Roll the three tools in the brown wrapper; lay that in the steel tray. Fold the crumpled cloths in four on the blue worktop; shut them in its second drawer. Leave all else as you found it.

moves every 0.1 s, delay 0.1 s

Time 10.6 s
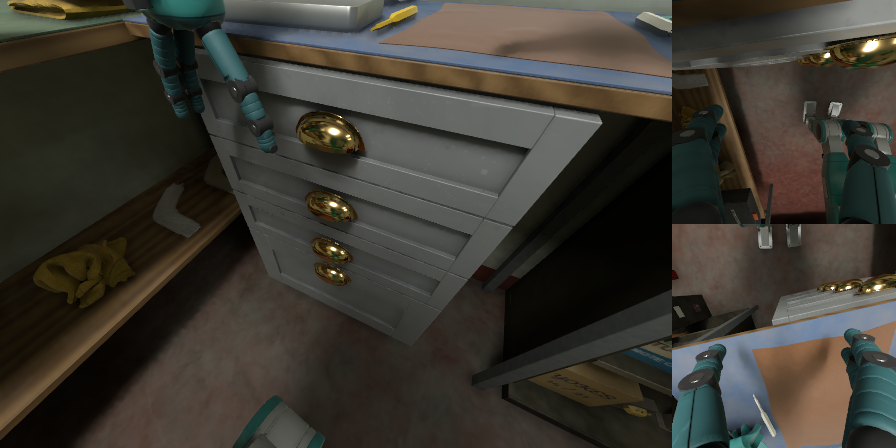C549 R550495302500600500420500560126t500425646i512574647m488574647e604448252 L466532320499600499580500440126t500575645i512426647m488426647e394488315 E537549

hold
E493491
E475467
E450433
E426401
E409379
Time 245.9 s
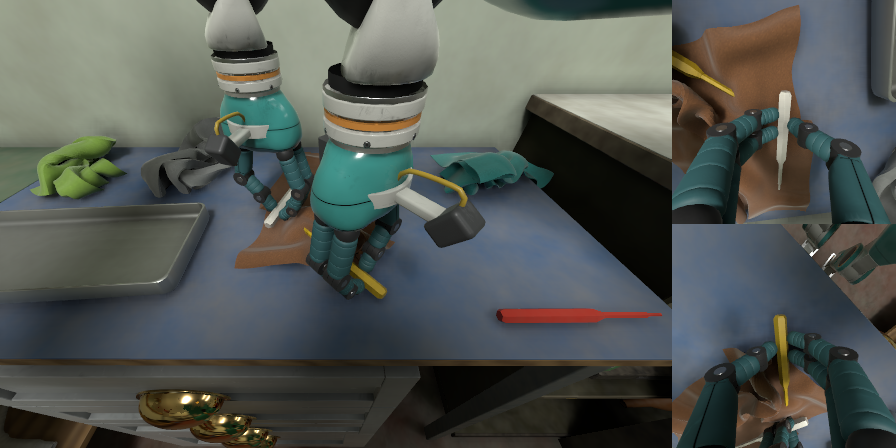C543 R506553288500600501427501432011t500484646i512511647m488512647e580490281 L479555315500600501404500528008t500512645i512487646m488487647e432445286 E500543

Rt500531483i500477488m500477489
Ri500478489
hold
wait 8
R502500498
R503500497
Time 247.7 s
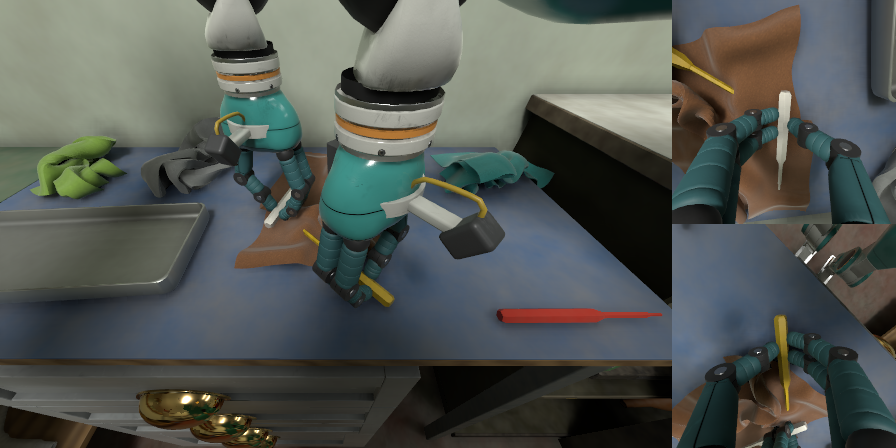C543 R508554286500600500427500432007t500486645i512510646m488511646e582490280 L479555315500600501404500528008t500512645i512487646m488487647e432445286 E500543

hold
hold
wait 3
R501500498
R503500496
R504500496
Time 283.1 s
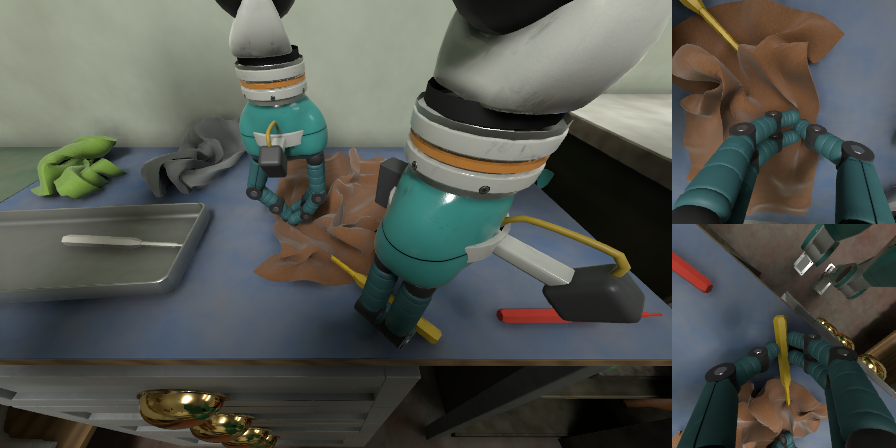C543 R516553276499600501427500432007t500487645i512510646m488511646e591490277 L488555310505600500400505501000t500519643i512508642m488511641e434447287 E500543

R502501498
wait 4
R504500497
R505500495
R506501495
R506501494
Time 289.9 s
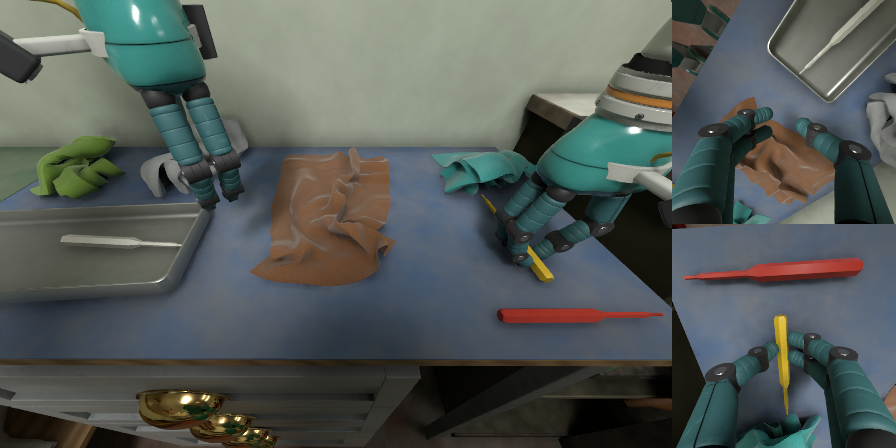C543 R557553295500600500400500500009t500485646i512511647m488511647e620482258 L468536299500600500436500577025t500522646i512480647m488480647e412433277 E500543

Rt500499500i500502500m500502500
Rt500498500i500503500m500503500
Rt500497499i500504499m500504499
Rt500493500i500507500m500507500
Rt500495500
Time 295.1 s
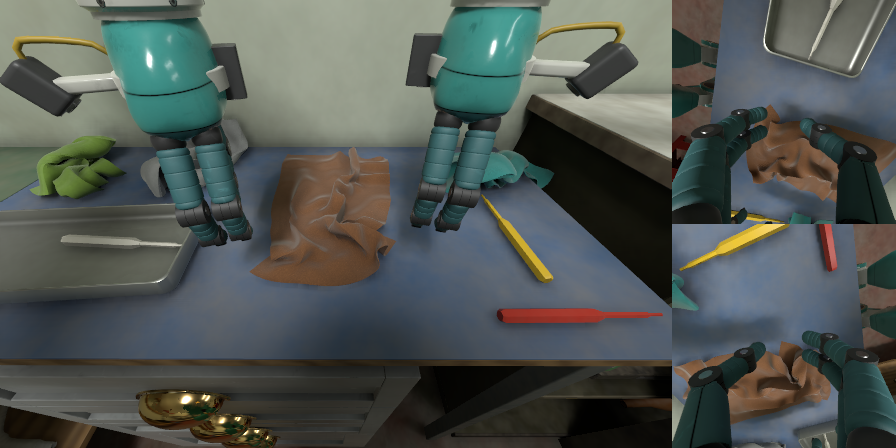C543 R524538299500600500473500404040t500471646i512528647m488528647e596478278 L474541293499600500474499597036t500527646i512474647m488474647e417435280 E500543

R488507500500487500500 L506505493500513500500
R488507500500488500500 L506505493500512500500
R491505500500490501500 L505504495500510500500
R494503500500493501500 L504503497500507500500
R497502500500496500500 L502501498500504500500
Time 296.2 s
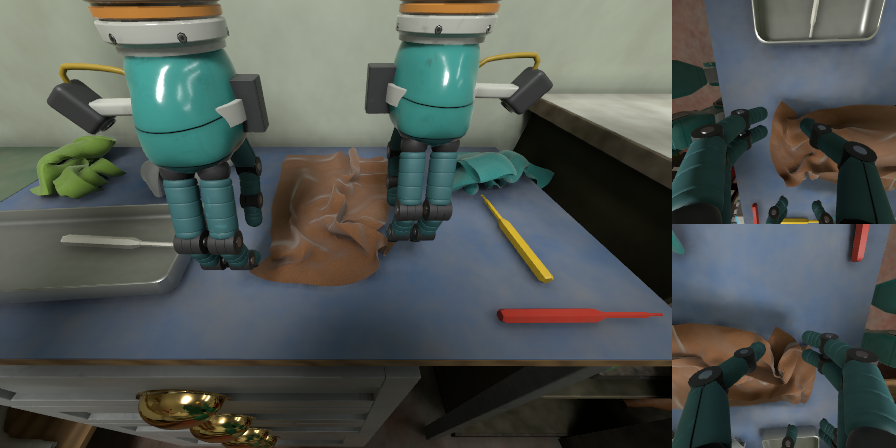C543 R517542299500600500500500400040t500471646i512528647m488528647e590480281 L478543289500600500501500600036t500527646i512474647m488474647e420438282 E500543

R499503500500490500500t500506500i500494500 L501505500t500487496i500509498m500509498
R498503501500488500500t500504499i500497499m500497499 L501505500t500497499i500502499m500502499
R497504501500486500500t500508497i500494498m500494498 L501505499t500493498i500507499m500506499
R498504501500486500500t500501500i500499500m500499500 L502506499t500505502i500498501m500498501
R498504501500486500500 L502506499
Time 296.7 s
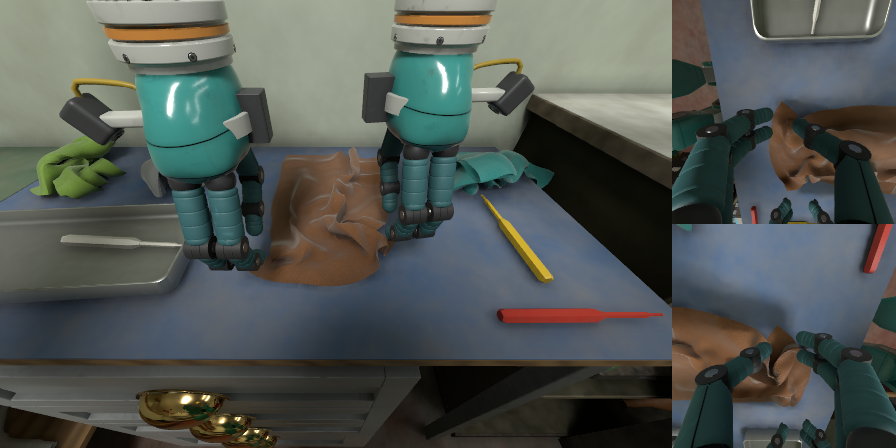C543 R517544299500600500521500402022t500481644i512520646m488520646e589480281 L478546289500600500501500600018t500517643i512482645m488481645e421440282 E500543

R498504501501486500500 L502505500
R498504501500486500500 L501505500e505501501
R498504501500486500500 L501506499
R498504501500486500500 L501506500
R498505501500486500500 L501506500
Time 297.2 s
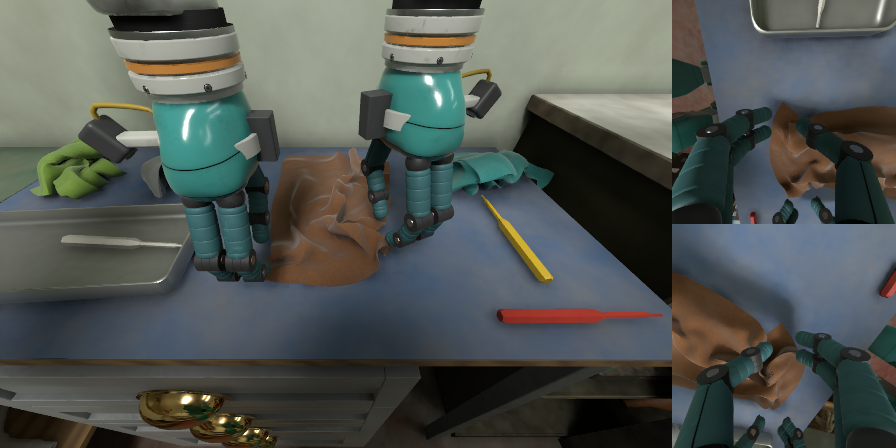C543 R516546300500600500544500410025t500478646i512521647m488521647e587480281 L479549289500600500501500600026t500522645i512479646m488479646e423441283 E500543

R498504501500486501500 L501506500
R497504501500486501500 L501506499
R498505501500486500500 L501506499
R498505501500487500500 L501505500
R499506500500491500500 L500506500
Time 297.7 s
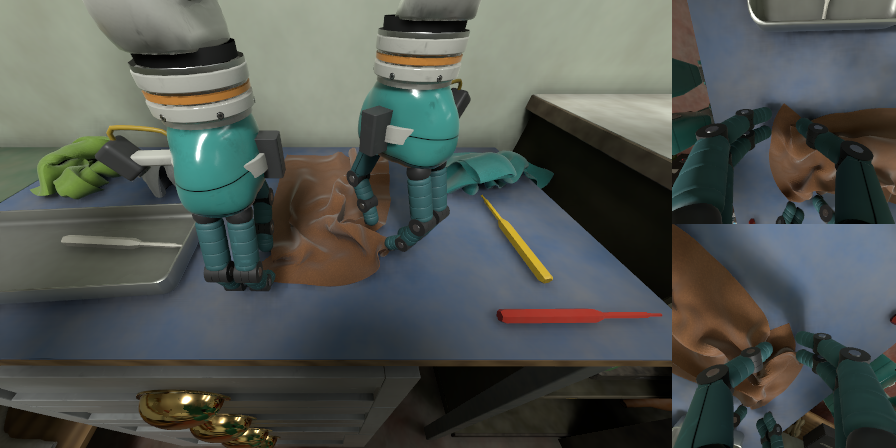C543 R514548300500600500566500425025t500478646i512521647m488521647e586481282 L480552289500600500501500600027t500522645i512479646m488479646e424443284 E500543

R500508500 L500506500
R500509500 L500506500
R500509500500500500500 L500505500
R500508500 L500504500
R500506500 L500504500
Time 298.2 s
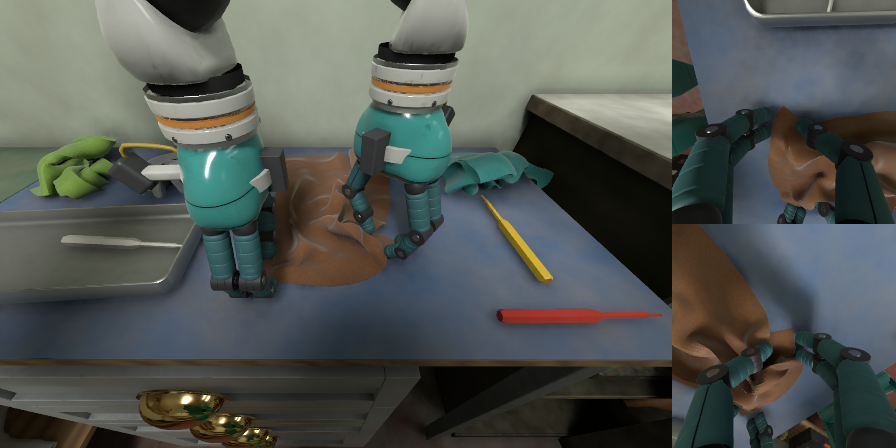C543 R514553300500600500572500430025t500478646i512521647m488521647e585483281 L480555289500600500501500600026t500522645i512479646m488479646e425446285 E500543

L500504501m500500501
Li500499501
Rt500498500 Lm500499501
hold
Rt500503501i500496500m500496500 Lt500497500i500502501m500503501
R500503500t500503501i500495500m500495500 Lt500496501i500503501
Ri500495500m500495500 Lt500496500i500504500m500504500
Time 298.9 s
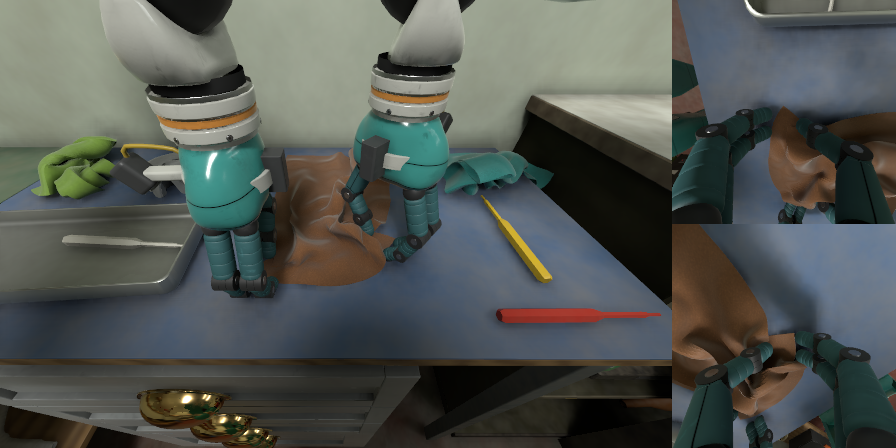C543 R514554301499600500572501430024t500479645i512520647m488520647e585484281 L480555289500600500501500600026t500522645i512479646m488479646e425446285 E500543

Rt500505500i500495500m500495500 L500505502t500495500i500504500m500505500
Ri500495500m500495500 Lt500494500i500505500
Rt500499500i500495500m500495500
Ri500495500m500495500 Lt500493499i500506500m500506500
Ri500495500m500494500 Lt500492499i500505500
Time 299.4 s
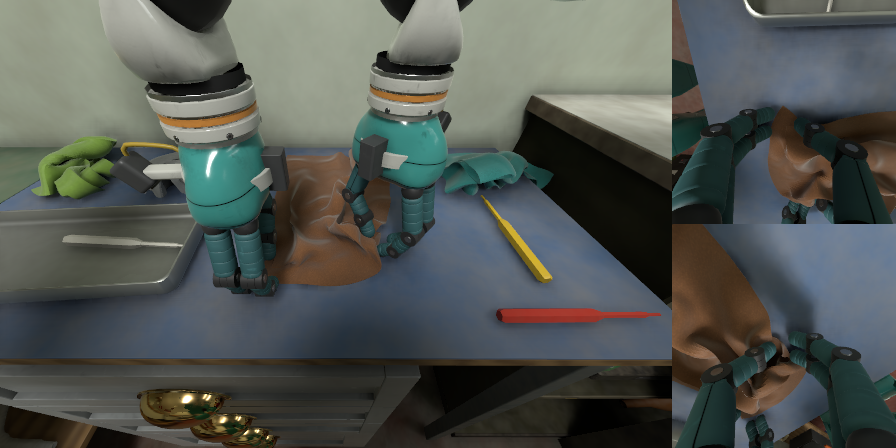C543 R514554301499600501572501430013t500482645i512512647m488512647e585484281 L480555289500600500501500600021t500519647i512484647m488479647e425446285 E500543

Ri500494500m500494500 Lt500492499i500505500
Ri500494500m500494500 Lt500493499i500505500m500502500
Ri500494499m500493499 Lt500494500i500505500
Ri500494500m500493499 Lt500493500i500506500
Rm500492499 Li500506500m500502500
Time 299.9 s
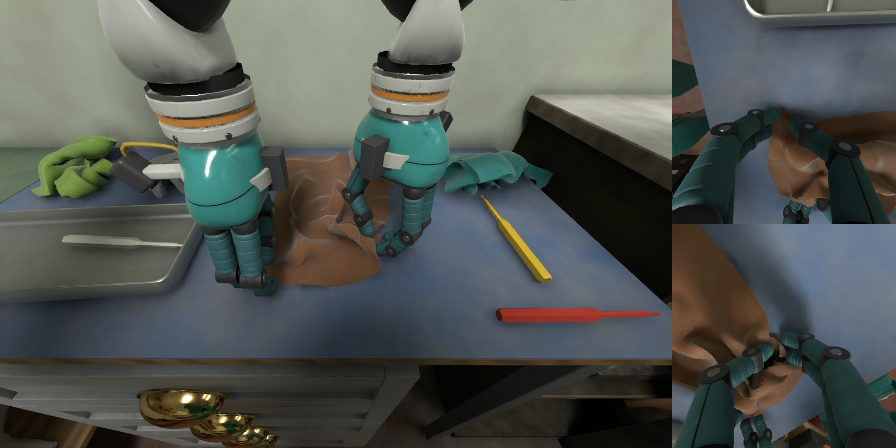C543 R514553301500600500572500430010t500480645i512504647m488509648e585484282 L480555289500600500501500600011t500513646i512490647m488479647e424446285 E500543

Lt500492499i500506500
Rm500492499 Lt500492498i500506499m500502499
Rt500508498i500494497m500491496 Lt500491498i500506499
Rt500516494i500488494m500485493 Lt500492496i500504498m500505498
Rt500521491i500484491m500480490 Lt500486493i500509495m500511497
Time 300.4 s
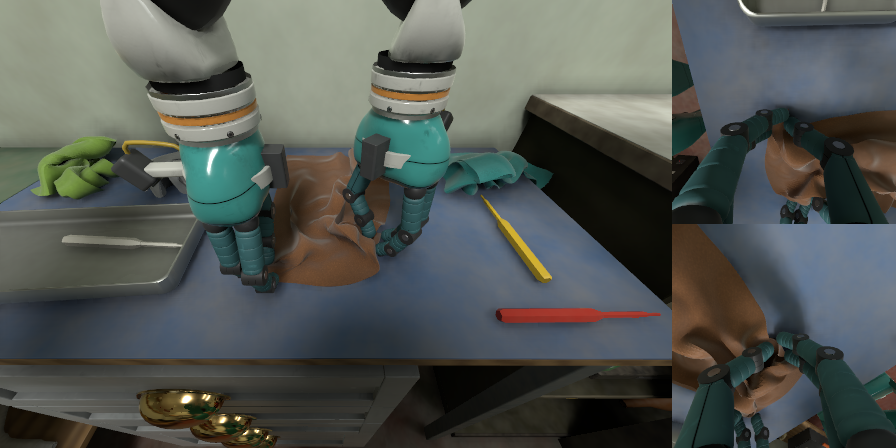C543 R514553300500600499572499431005t500481645i512499647m488507648e585483281 L480555290500600502501498600002t500508647i512498647m488479647e424446285 E500543

Ri500486492 Lt500479488i500514492m500516495
Lt500480488i500514492m500514495
Lt500483490i500513493
hold
L499503500
R499503501
L499504501
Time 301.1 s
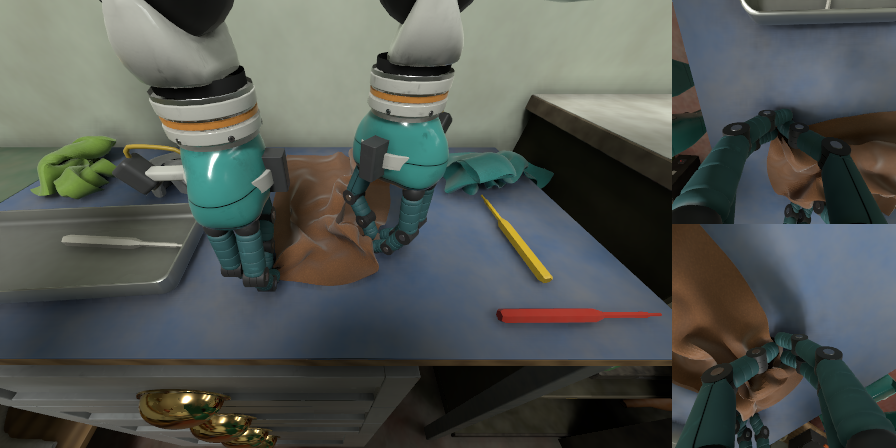C543 R514554300500600500572500430000t500485644i512499646m488503646e585484281 L480555289500600501501499600000t500502643i512501645m488486645e425446285 E500543

hold
R499503501 L499504502
hold
R499503502 L499504502
R498503502 L499504502
L499504503
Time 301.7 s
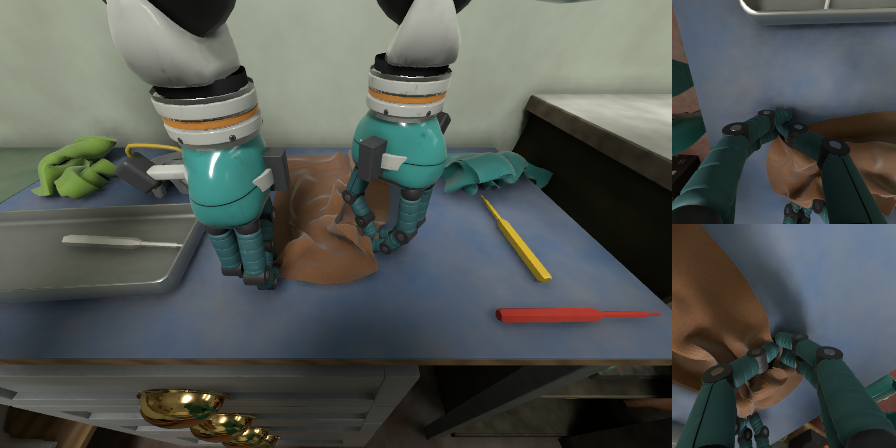C543 R514554301500600500572500430000t500486644i512499646m488503646e585484282 L480555290500600501501499600000t500500643i512500645m488487645e425446285 E500543

hold
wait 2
R499500502 L499502503
R499497501 L499499503
R500491501 L498494503
R501486500e502488502 L498490501
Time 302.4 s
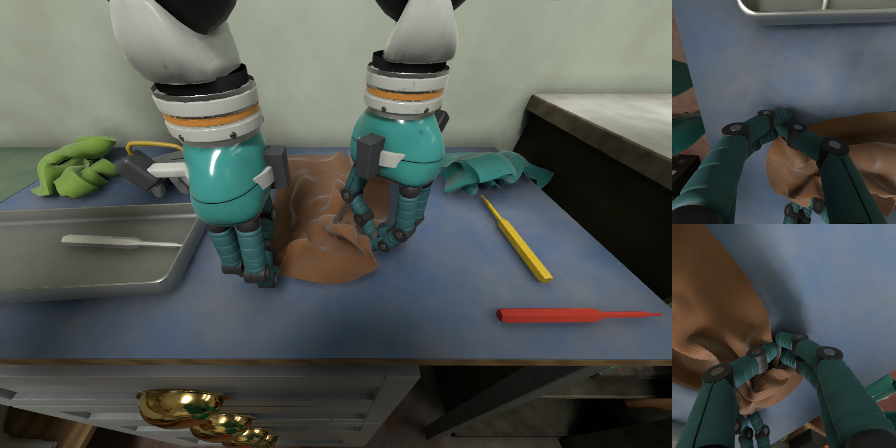C543 R513553301500600500572500430000t500485644i512499646m488502646e584483282 L480555290500600500501500600000t500499642i512500645m488488644e424446285 E500543

R502485499501502500500 L499488501i500514493
R504487499501505500500 L499488501
R506489499501509501500 L499488502e498489496
R506489499502512501500 L498488503502500500500
R507490499502513501500 L498489504503500500500
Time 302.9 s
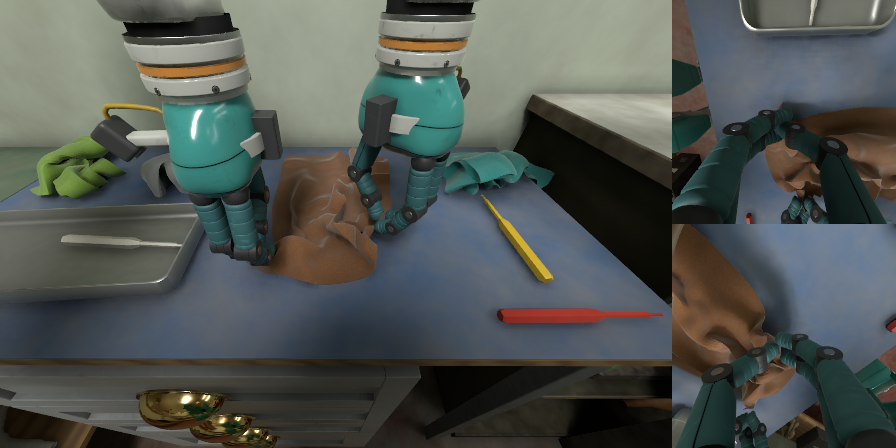C543 R515545301499600502565502424000t500485644i512499646m488502646e588477281 L479548291500600501501499600000t500497642i512501645m488493642e422440283 E500543

R507491499502513501500 L498490504503500500500
R507491499503514501500 L497489505503500500500i500511493
R507490500503514501500 L497489505503500500500
R507490499502513501500 L498489505503500500500
R508491499502513501500 L497490505503500500500t500493496i500507496m500501500
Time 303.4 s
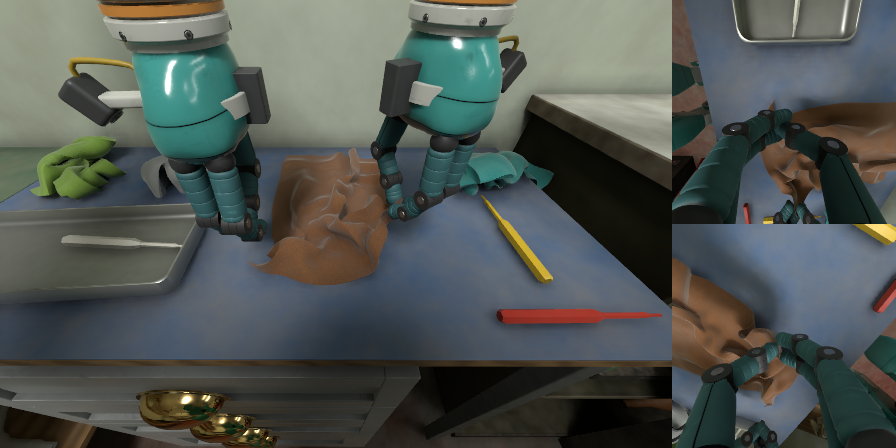C543 R519540300498600507545507411000t500485644i512499646m488502646e592476280 L478542294500600507501493600000t500497642i512501644m488493642e420436281 E500543

R507491499503514501500 L497490505503500500500t500500499i500502499m500495502
R507490499503514501500 L497489505503500500500t500506502i500497501m500491503
R507490499503513501500 L498489505503500500500m500492503
R507491499502513501500 L497490505503500500500i500497501
R507491500502514502500 L497489505503500500500t500504501
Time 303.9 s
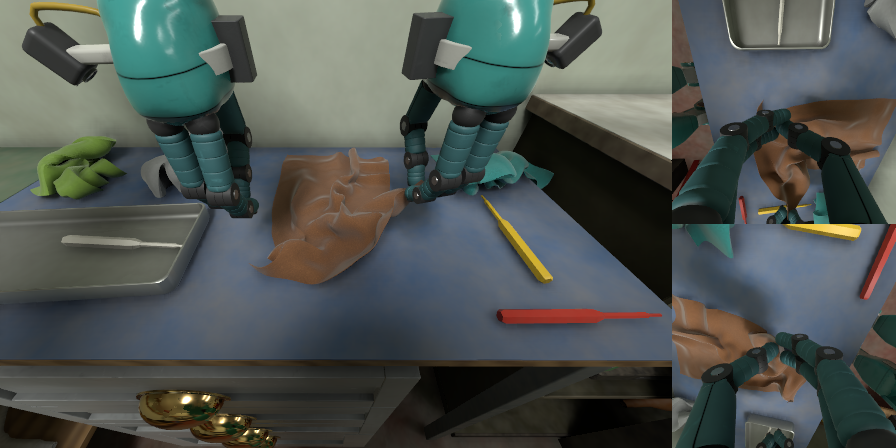C543 R523534300499599514519514403000t500485644i512499646m488502646e597473278 L476536297500599513501487599000t500500642i512499645m488485646e417431278 E500543

R507490500503513501500 L497489505503500500500
R506492499502510501500 L498492504502500500500t500504501i500497502
R504495499501507501500 L498495503501500500500t500504501i500496502
L499498502501500500500t500504501
R500500500500501500500 Lt500508503i500493503m500502501
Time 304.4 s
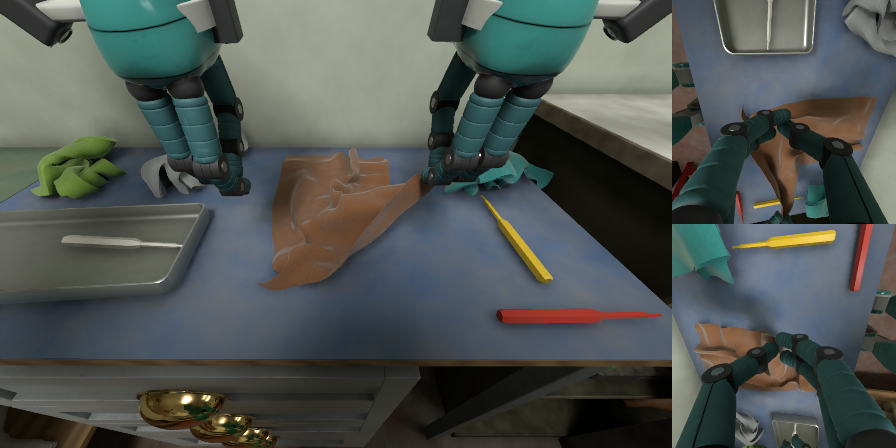C543 R526530300500599517500517401000t500485644i512499646m488502646e600471277 L475531299500598517501483598000t500502642i512499645m488484646e415429276 E500543

R500500500 Lt500508503i500492503m500503501
Lm500504500
Lm500505500
Li500499501m500505500
Lt500509500i500491500m500499500
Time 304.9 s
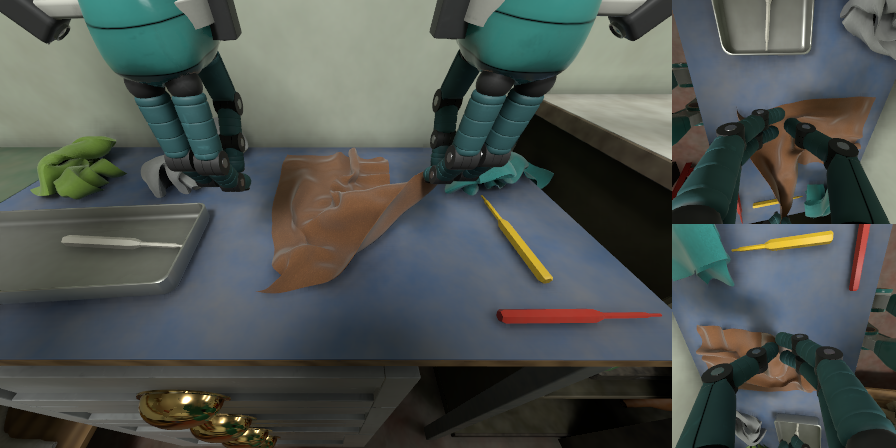C543 R526530300500599517500517401000t500485644i512499646m488502646e600471277 L475531299500598518501482598002t500509644i512492648m488488647e416429276 E500543

L501502498499500500500t500516500i500483499m500489499
L501504496498500500500t500518500i500481499m500484500
L502507494497500500500i500487499e505501503
L503509492496500500500t500505501
L503510491496500501500i500498500
